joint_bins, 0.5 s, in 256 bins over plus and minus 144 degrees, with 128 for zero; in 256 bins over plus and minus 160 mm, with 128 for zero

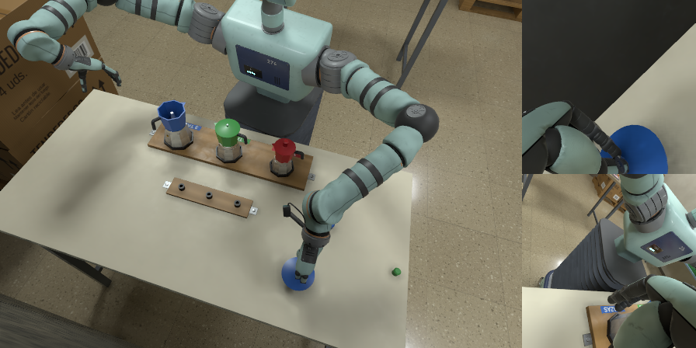R joints 119 87 -103 81 -95 144 1, 447 -382 177, 0 0 -100, -79 61 0, 81, tips 13 -8 104, 18 87 105, 4 87 105. L joints 106 80 -105 94 -125 55 -130, 628 367 41, 0 0 -100, -97 -26 0, 0, tips 13 -31 105, 13 -47 105, 5 -37 61. Torso joints 166. Base. Camera 884 355 821, -50 -22 -83, -46 89 4

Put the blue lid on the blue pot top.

128 128 128 128 128 128 128 255 128 128 128 128 128 128 128 128 128 138 127 128 142 125 137 131 0 128 128 128 128 128 128 128 128 128 127 128 128 128
